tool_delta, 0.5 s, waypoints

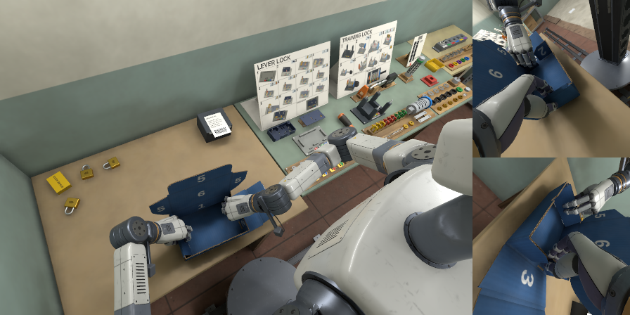R 93 895 336, -13 89 44, -92 7 -39, 0, tips 16 39 124, 22 53 126, 4 50 125, -12 47 120, -27 48 109. L -90 886 215, 0 100 0, -90 0 -43, 16, tips 16 -45 124, 22 -75 127, 3 -76 129, -9 -38 59, -21 -38 54. Base. Camera 934, 10 84 53, 99 -12 0

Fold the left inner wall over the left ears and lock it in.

R500500503500501500501t495522491i498482491m501496498r500498499 L500500508499500500484t502490497i499510499m501506499r498501499l500500500 B500500500
